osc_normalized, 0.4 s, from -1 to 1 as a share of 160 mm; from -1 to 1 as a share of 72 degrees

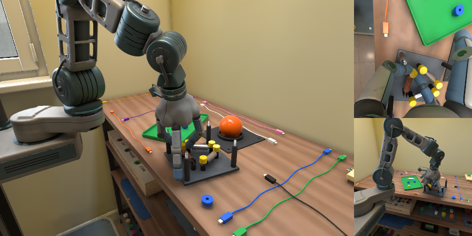R 386 -358 51, 21 14 -97, 75 -65 7, 11, tips 0 -14 156, 114 0 146, 0 16 156, -115 0 146. Base. Camera 95 -787 345, 50 78 -38, 83 -55 -3

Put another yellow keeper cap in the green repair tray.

[-0.001, 0.003, 0.009, -0.054, -0.067, -0.012, 1.00, 0.000, 0.000, 0.000, -0.053, 0.000, 0.032, 0.000, 0.000, 0.000, 0.046, 0.000, 0.034, 0.000, 0.000, 0.000]
